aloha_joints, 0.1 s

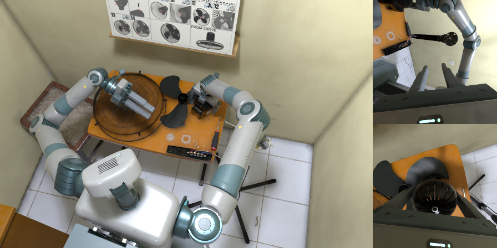R joints 93 9 -126 72 -77 47 76, 721 -17 720, 13 13 -98, -29 -94 -17, 127. L joints 36 51 -25 119 -56 73 -125, 458 139 997, -17 -93 -34, 19 -37 91, 46. Torso joints 627. Base. Camera -102 -276 2259, 40 18 -90, 35 -94 -3
[0.635, 0.885, -0.431, 2.075, -0.980, 1.278, -2.176, 0.36, 1.632, 0.153, -2.202, 1.250, -1.337, 0.820, 1.329, 0.99, 0.627, 0.000, 0.000, 0.000]

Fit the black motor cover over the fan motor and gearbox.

[0.635, 0.885, -0.431, 2.075, -0.980, 1.278, -2.176, 0.36, 1.623, 0.156, -2.193, 1.248, -1.353, 0.822, 1.334, 0.99, 0.627, 0.000, 0.000, 0.000]
